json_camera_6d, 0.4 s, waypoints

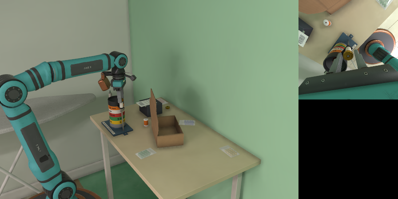R -157 -2 1644, 4 91 41, -14 41 -90, 37. Camera 870, -3 -91 -41
{"arm": {"position": [-0.157, -0.002, 1.644], "rotation": [0.990, 0.022, -0.139, -0.136, 0.407, -0.903], "gripper": 0.037}}

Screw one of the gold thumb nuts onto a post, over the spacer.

{"arm": {"position": [-0.156, -0.002, 1.644], "rotation": [0.869, -0.229, 0.438, 0.493, 0.341, -0.801], "gripper": 0.018}}
